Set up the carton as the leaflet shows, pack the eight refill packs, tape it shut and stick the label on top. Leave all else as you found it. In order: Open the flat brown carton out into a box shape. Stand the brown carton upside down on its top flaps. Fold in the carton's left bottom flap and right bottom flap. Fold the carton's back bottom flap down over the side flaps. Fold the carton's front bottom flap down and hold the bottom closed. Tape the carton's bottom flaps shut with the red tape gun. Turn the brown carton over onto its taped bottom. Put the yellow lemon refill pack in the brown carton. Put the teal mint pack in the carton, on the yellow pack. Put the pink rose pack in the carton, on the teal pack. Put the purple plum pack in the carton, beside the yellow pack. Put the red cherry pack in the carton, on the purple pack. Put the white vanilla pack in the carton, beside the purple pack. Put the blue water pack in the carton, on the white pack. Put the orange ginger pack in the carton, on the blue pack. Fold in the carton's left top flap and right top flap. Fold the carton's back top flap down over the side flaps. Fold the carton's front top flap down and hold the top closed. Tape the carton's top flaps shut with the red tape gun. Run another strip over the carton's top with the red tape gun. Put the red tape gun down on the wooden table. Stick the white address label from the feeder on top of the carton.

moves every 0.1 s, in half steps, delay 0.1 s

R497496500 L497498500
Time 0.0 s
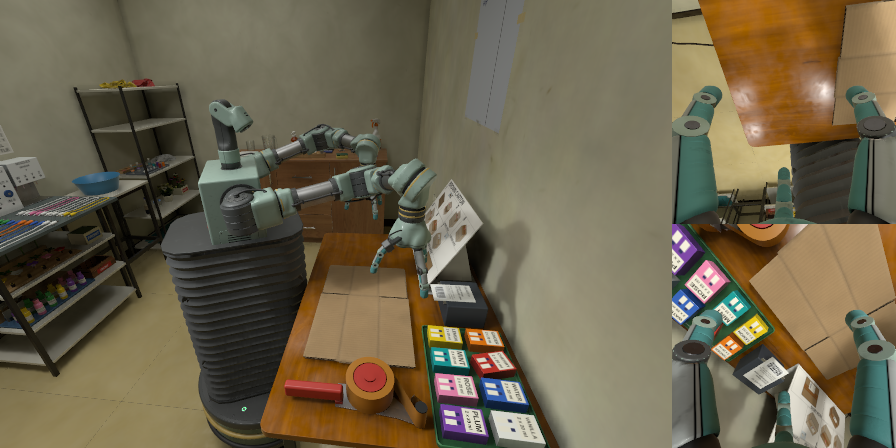C526 R541613408500600500472500596142t500418647i571541647m429541647e517573471 L526620527500600500528500404142t500582647i571459647m429459647e481560581

R497492500 L497492500
R497480500e500488500 L497482500e503486497
R497464503e500472500 L497464500e501470499
R497444503e500452500 L497444503e501452499
R496430502e500440500 L496430502e500440497
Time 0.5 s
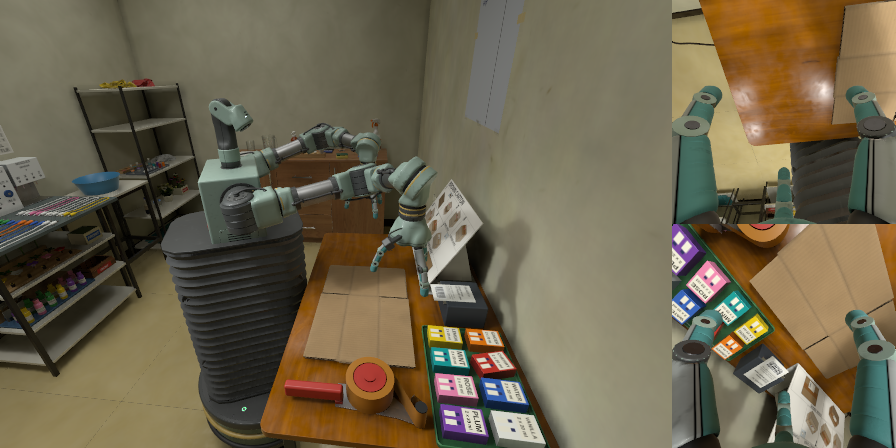C526 R541611408500600500472500596142t500418647i571541647m429541647e517571471 L526618526500600500528500404142t500582647i571459647m429459647e481558581

R497428500e499438499 L497428503e500438497
R497434500e501442499 L497434500e501442496
R497440500e501448499 L497440500e503446497
R499440501e500448500 L497442500e503446497
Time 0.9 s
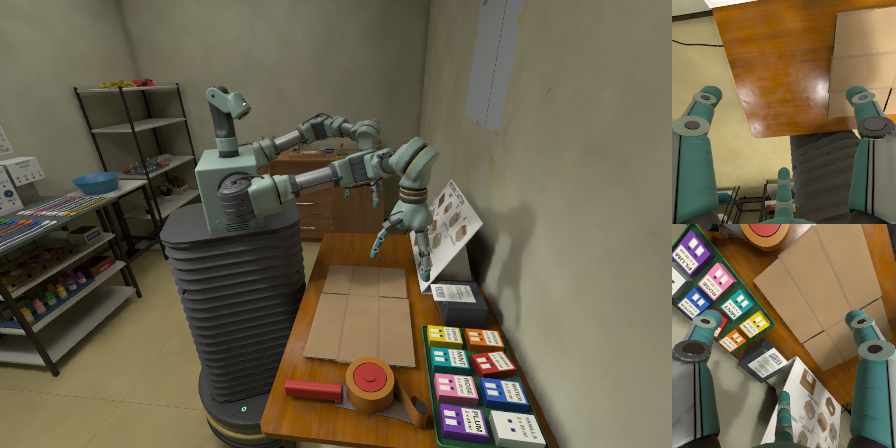C526 R541600408500600500472500596142t500418647i571541647m429541647e517559471 L526606527500600500528500404142t500582647i571459647m429459647e481546581

R499440501e500450500 L497442500e501446499
R497442503e500452500 L496444502e501450499
R496452502e501460501 L496454502e503456500
R496468502e501474501 L496468502e504470501
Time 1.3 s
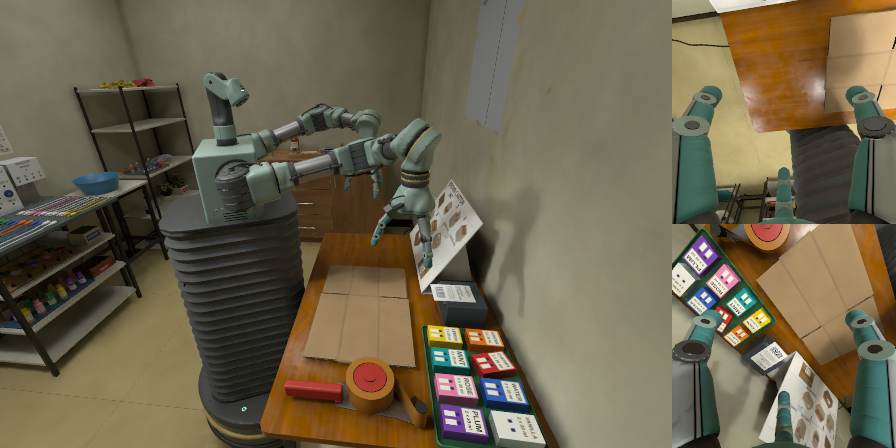C526 R541592408500600500472500596142t500418647i571541647m429541647e517552471 L526598526500600500528500404142t500582647i571459647m429459647e481539581

hold
L499494501
L499498501
hold
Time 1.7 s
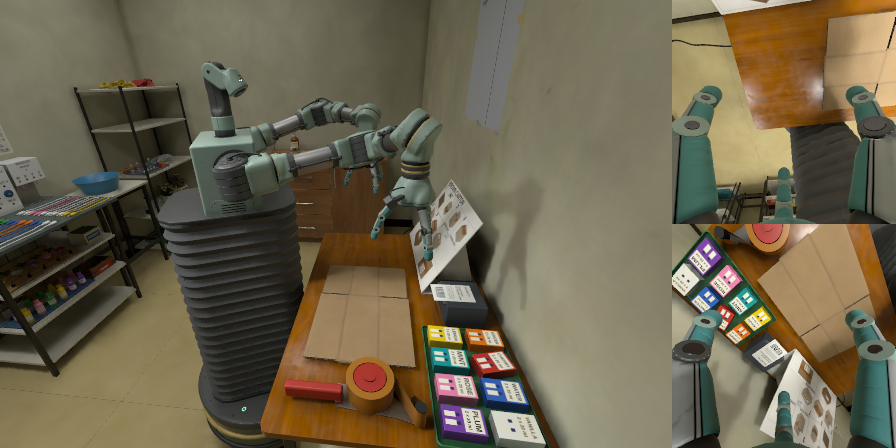C526 R541588408500600500472500596142t500418647i571541647m429541647e517549471 L526595526500600500528500404142t500582647i571459647m429459647e481535581

hold
hold
hold
R493496499499500501500
R487498496499500504500
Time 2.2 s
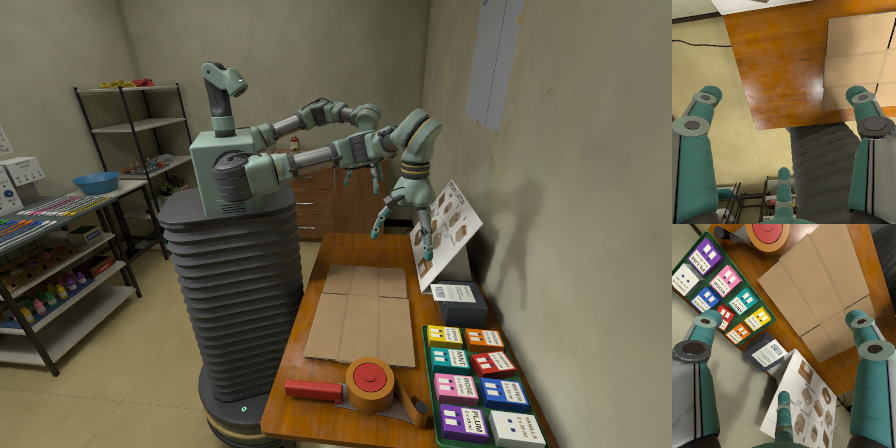C526 R541588408500600500472500596142t500418647i571541647m429541647e517548471 L526595527500600500528500404142t500582647i571459647m429459647e481535581

R476500494496502510500
R463500490495502514500e500498500
R450502486492504520500e497496506
R438500481491502524500e496490507
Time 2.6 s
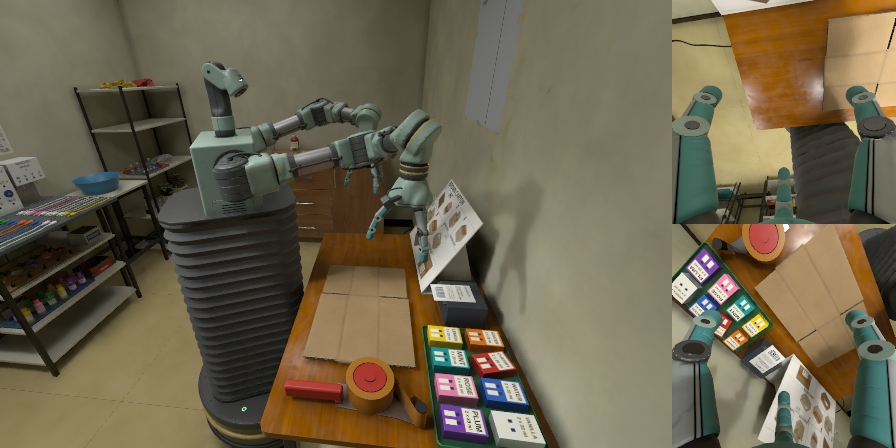C526 R537589407494600498472500596142t500418647i571541647m429541647e517549471 L526595527500600500528500404142t500582647i571459647m429459647e481535581

R426500477490502532500e496492507
R414496475487502537500e496492507
R403492473486502544500e496492507
R394484470485498549500e496490507
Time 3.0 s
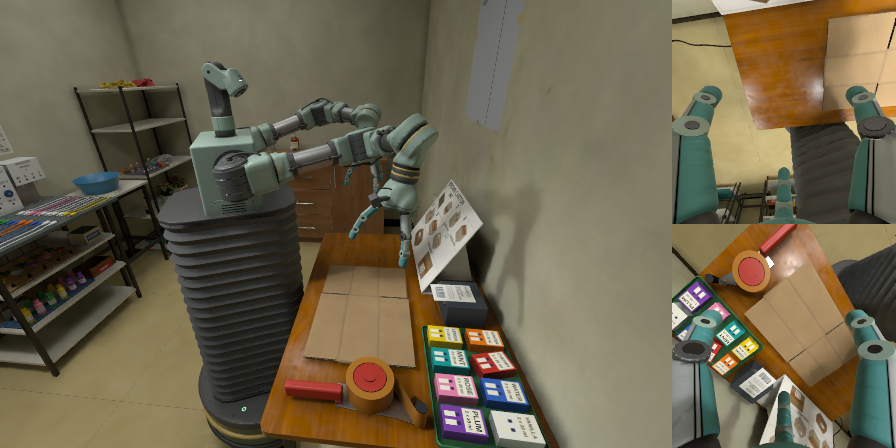C526 R525589403478597493474501597142t500418647i571541647m429541647e516547472 L526595527500600500528500404142t500582647i571459647m429459647e481535581

R386476467484496556500e495486509
R381466466482492560500e493484510
R378456464483488566500e492482512
R381444461483482569500e492482512
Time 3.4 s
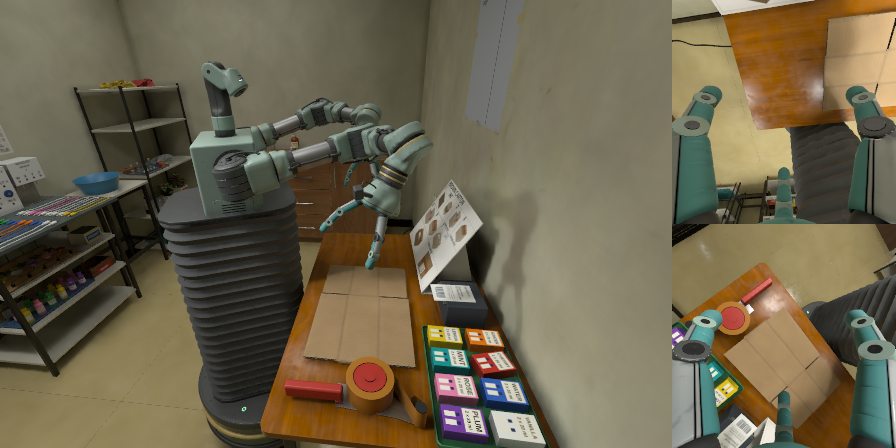C526 R507586397451586484471501596142t500418647i571541647m429541647e516544473 L526595527500600500528500404142t500582647i571459647m429459647e481535581

R385432456484476573500e491482513
R396420450486470577500e491482513
R412412445489462580500e489480515
R431406439490454581500e488478516
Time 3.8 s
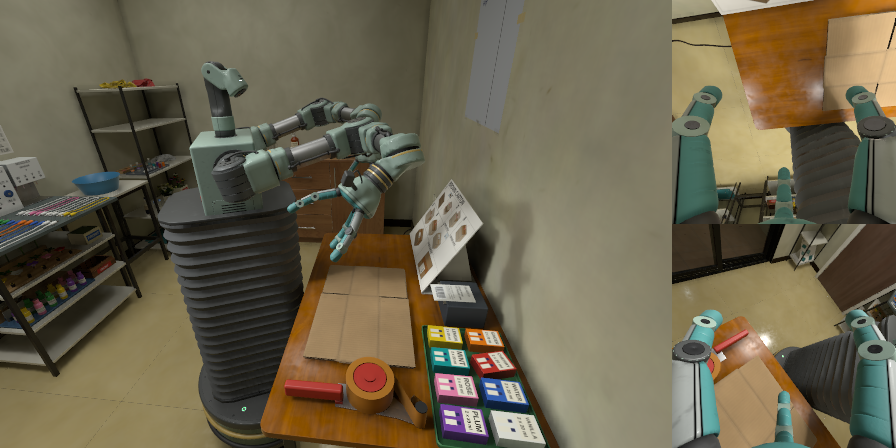C526 R488575390425559470460495592142t500418647i571541647m429541647e514540475 L526595527500600500528500404142t500582647i571459647m429459647e481535581

R456406432495446582500e487476517
R482412426500438582500e487478517
R511422423506432582500e485478519
R541440423513424580500e484476518
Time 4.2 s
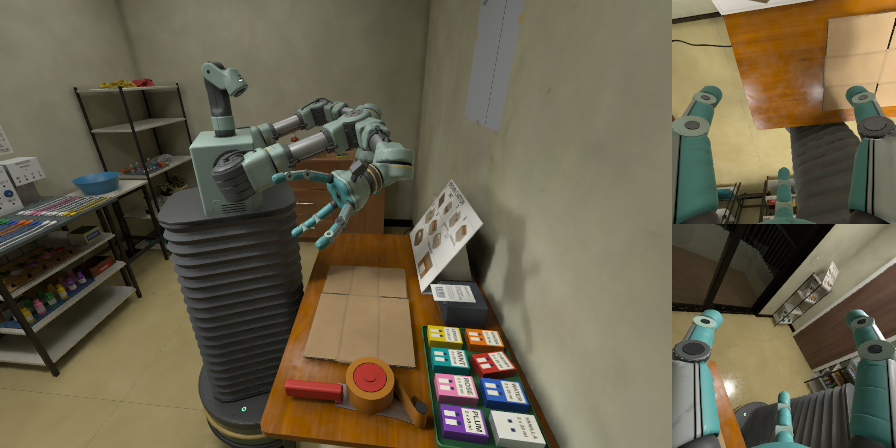C526 R481560378419522446442475577142t500418647i571541647m429541647e512536477 L526595527500600500528500404142t500582647i571459647m429459647e481535581

R569464428520418576500e482476519
R590490436524416568500e482478519
R603514445526416554500e485482519
R607532458525418537500e487486517
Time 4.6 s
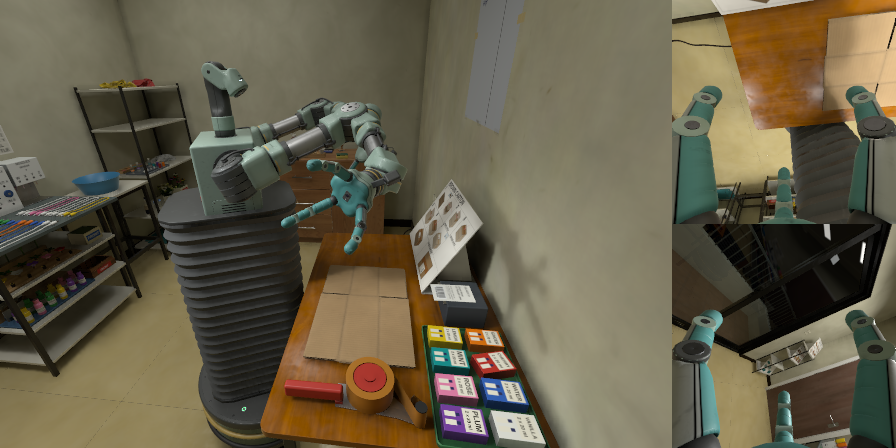C526 R493553366445501417432442545142t500418647i571541647m429541647e509531479 L526595527500600500528500404142t500582647i571459647m429459647e481535581

R599544469523426513500e489490515
R584550480524438492500e492494512
R568552489526450475500e496500507
R554550495530462465500e497500506
